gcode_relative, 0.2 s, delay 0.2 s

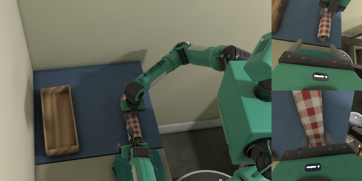R 477 -284 39, 0 0 -100, -99 -11 0, 50. L 494 -89 110, 9 -70 -71, -99 -12 0, 100. Base. Camera 612 797 1554, -8 -64 -77, -100 6 6

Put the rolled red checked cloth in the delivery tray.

T1 G91 G1 X29.6 Y-1.1 Z19.6 A-0.1 B0.6 C0.5 S40.3
